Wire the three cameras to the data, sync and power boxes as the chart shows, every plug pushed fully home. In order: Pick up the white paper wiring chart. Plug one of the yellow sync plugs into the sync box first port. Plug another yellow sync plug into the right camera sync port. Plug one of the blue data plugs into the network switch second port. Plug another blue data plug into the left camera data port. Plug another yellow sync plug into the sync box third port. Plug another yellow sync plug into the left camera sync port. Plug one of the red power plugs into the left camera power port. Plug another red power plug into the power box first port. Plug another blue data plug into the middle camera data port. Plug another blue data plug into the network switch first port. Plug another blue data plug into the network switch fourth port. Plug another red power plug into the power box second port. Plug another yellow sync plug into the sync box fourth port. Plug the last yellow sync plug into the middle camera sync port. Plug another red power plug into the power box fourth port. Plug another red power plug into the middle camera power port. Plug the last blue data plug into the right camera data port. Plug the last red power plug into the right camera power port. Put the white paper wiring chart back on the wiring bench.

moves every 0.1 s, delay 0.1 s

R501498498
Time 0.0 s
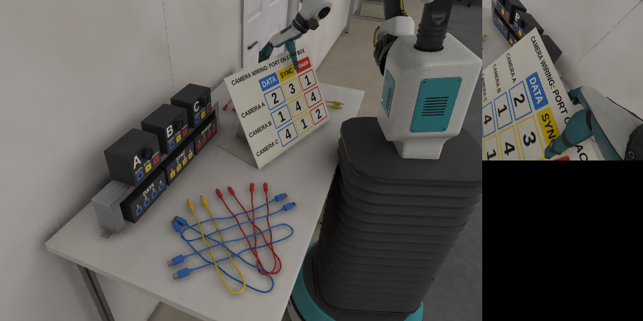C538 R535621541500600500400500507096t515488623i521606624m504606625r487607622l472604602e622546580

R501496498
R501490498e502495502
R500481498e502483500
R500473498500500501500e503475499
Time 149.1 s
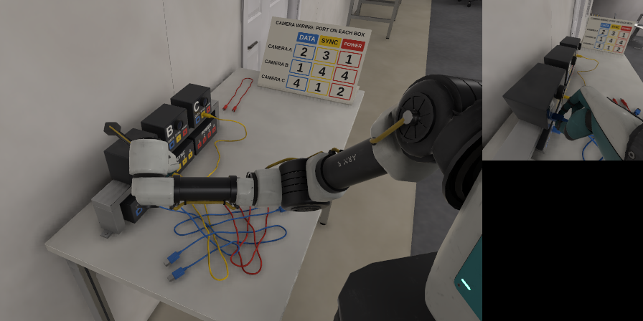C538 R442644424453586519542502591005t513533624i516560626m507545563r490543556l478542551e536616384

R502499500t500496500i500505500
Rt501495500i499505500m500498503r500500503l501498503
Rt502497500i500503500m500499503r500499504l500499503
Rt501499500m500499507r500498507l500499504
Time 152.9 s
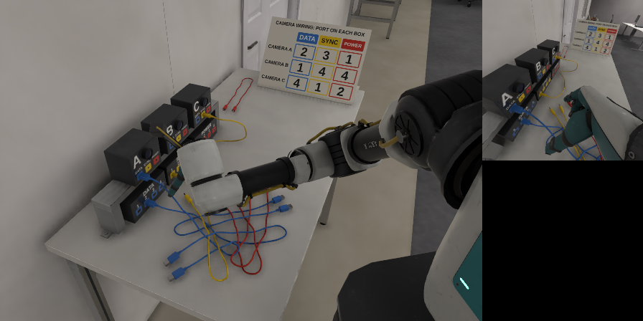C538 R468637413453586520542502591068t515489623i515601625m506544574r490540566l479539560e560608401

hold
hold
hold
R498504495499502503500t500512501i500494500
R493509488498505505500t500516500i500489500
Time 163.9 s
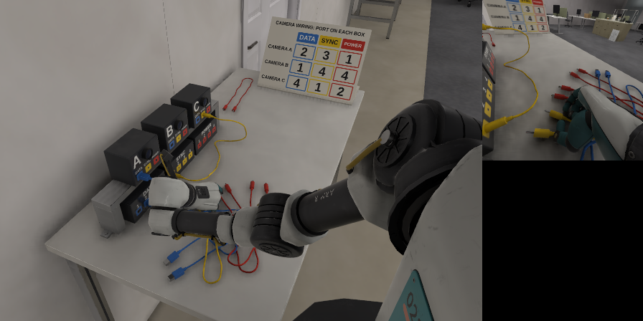C538 R475679438485586549595499531010t518529606i518565608m506543574r490540566l479538560e523618359

R501498504
R502499502l500501500
hold
hold
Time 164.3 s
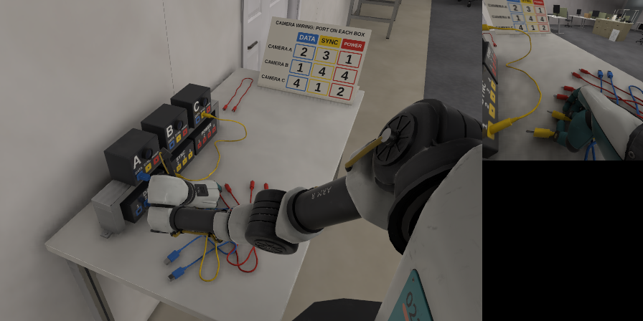C538 R474679440485586549595499531010t518529606i518565608m506543574r490540566l479539560e521617359

Rt500501500i500499500
Rt500505500i501495500
hold
Ri501495500
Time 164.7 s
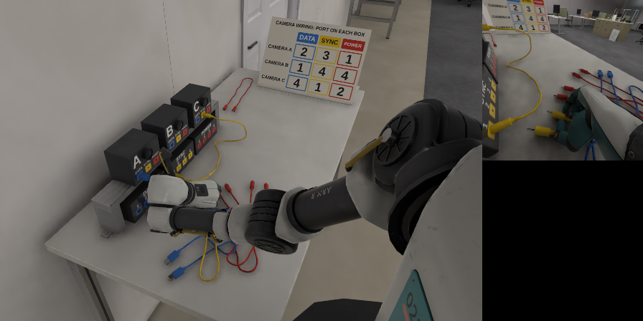C538 R474679440485586549595500531004t518533606i518560608m506543574r490540566l479539560e520617359

Ri500495500
Rt500502500i500495500
Rt500499499i500498499
Rt500503498i501496498m500500498r500501498l500500499
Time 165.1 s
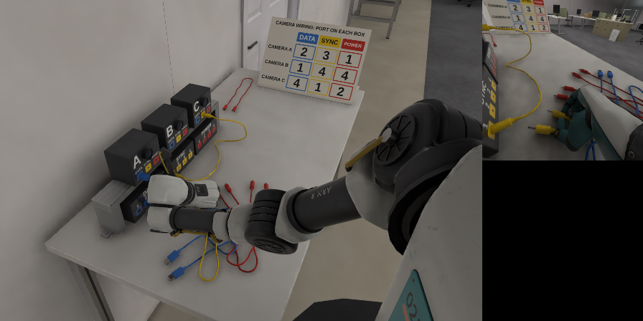C538 R474679440485586549595499531003t518533606i518558608m506543574r490540566l479539560e520617359

Rt500506497i501493496m500500497r500500497l501500497
Rm500500497r500500497
Rm500500497r500500497
Ri501494497m500500497r500500497l500500498
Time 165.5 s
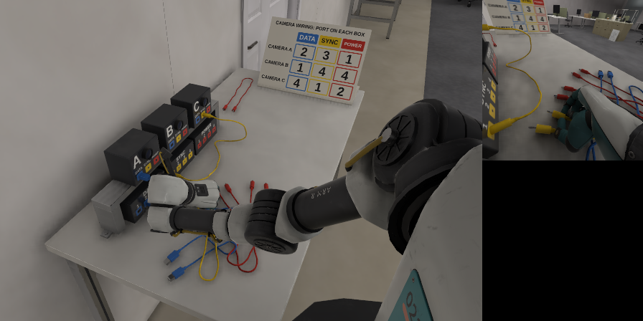C538 R474679440485586549595499531001t518534606i519557608m506544570r490540562l479539557e520617359

Rt500506497m500500497r500500497l500500498
Rm500500497r500500497l500500498
Rm500500497r500500497l501501498
hold
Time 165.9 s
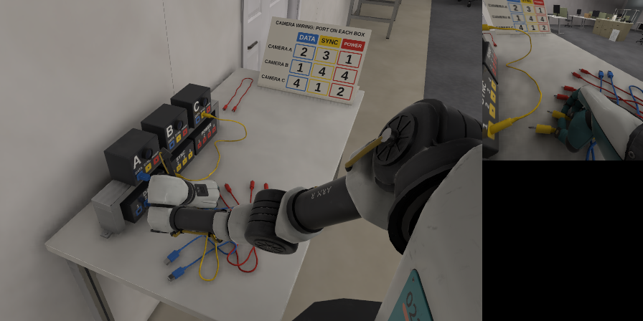C538 R474679440485586549595499531001t518535606i519557608m506544567r490540559l479540555e521617359

Rm500500497r500501498l500501498
hold
hold
R504495498m500501499r499501499l500501498
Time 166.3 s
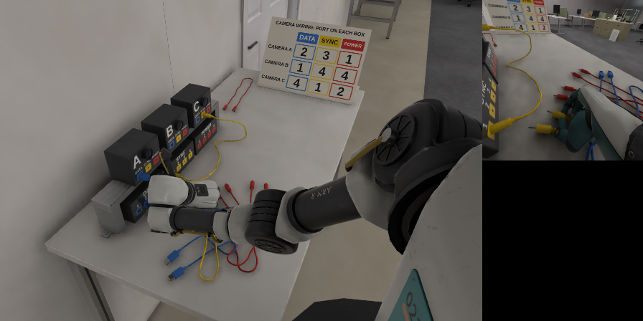C538 R474679440484586549595499531001t518535606i518557608m506544564r491541558l479541553e521617359

R504491498t501509496i502491495
R503484499500501501500t501510495i502489494m500501499r499501499
R503478498t501511495r500501499
R506475499501498499500r500502499
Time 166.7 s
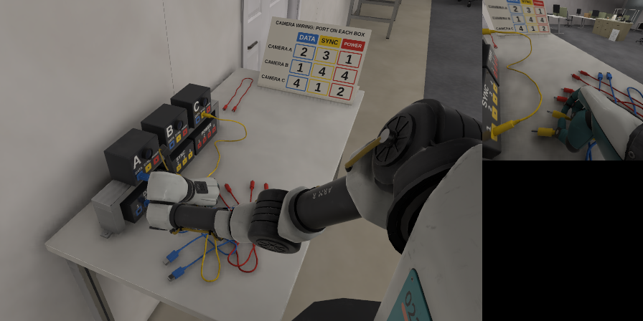C538 R474674440484586549595500531001t518535606i518556608m506545563r490542556l478542551e523618361

R510476499502495495500
R514482499502491492500
R517489498503488489500
R520493497503486487500
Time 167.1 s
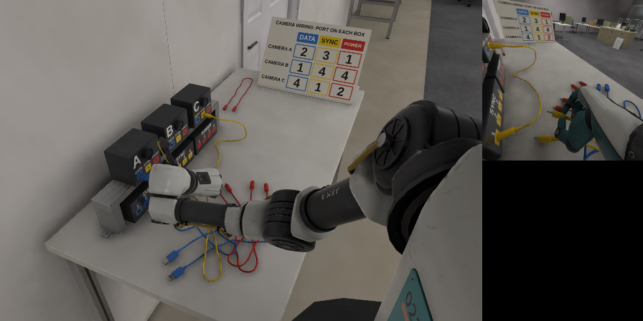C538 R478668440487586549591490541001t517535606i518556608m506545563r490543556l478542551e531620362

R519494497503486487500
R519494497503486488500
R519494497504485489500
R519494498504484490500
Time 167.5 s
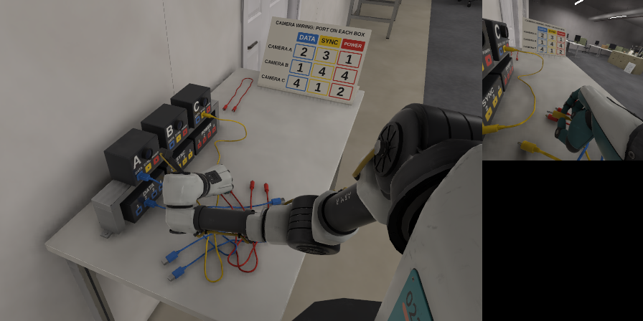C538 R485666439492586551578474557001t517535606i519556608m506545563r490543556l478542551e543623362

R519494499503483493500
R517495499502483498500
R515498498500484503500
R510501497498489509500
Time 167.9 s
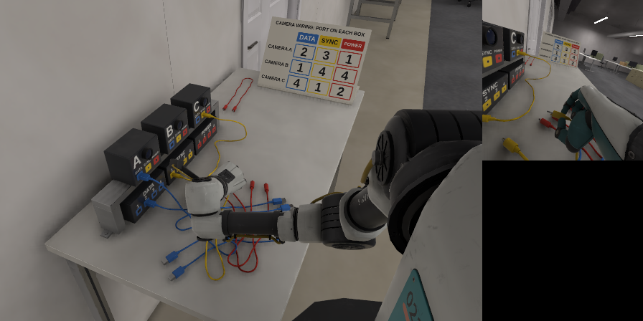C538 R490664439484585550561469573001t517535606i519556608m506545563r490543556l478542551e560622365

R507504496495495514500
R504505495493499516500
R504504495492501515500
R507502494490503512500
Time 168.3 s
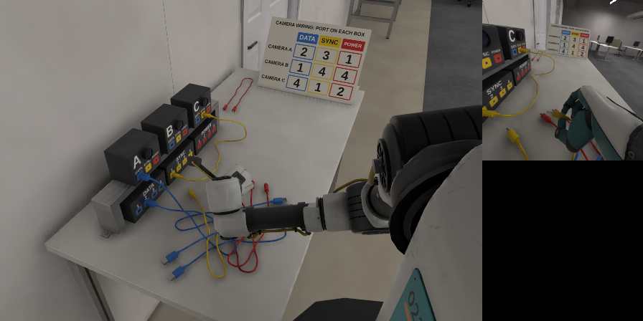C538 R491667437466584542563487577001t517535606i519556608m506545563r490543556l478542551e569617370

R510501492490503508500
R509499493493502504500
hold
R502498499
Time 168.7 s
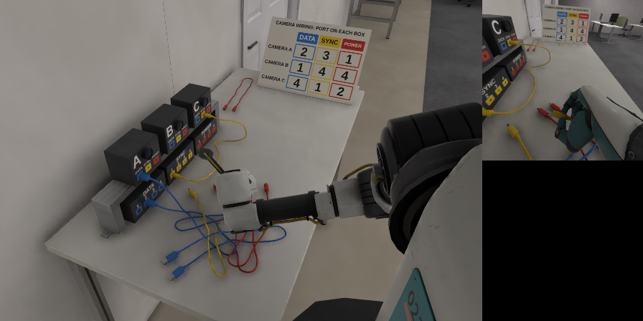C538 R493667435461585535565499576001t517535606i519556608m506545563r490543556l478542551e574612374

hold
hold
B500500501
B496497507
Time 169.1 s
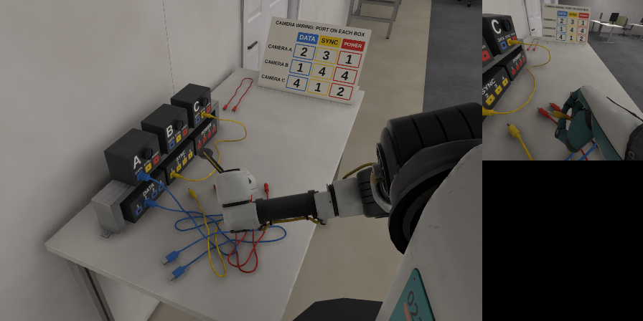C538 R492667435461585535565499576001t517535606i519556608m506545563r490543556l478542551e574612374

B489491517
B481485529
B476480538
B472476545
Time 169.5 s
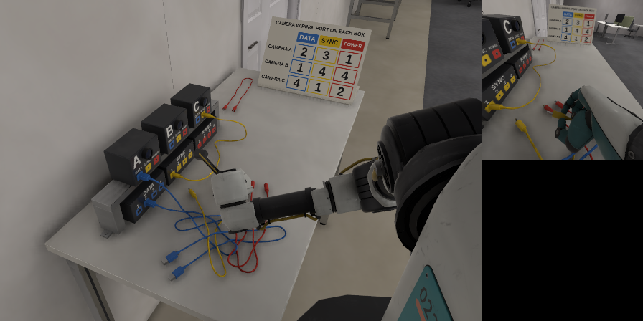C538 R488667434458585532559499580001t517535606i519556608m506545563r490543556l478542551e574612381

B469474550
B468474551
B470475549
B473477544
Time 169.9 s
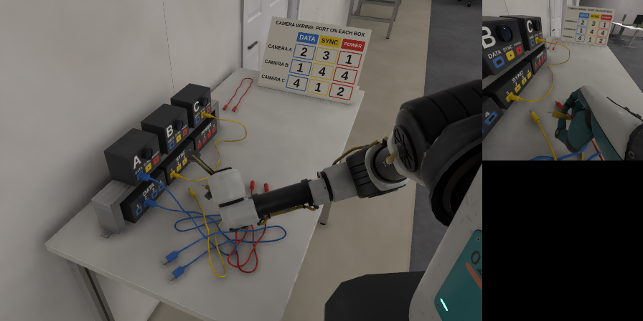C538 R479667433454585525546499589001t517535606i519556608m506545563r490543556l478542551e572612392

B478482536
B484487526
B491493514
hold
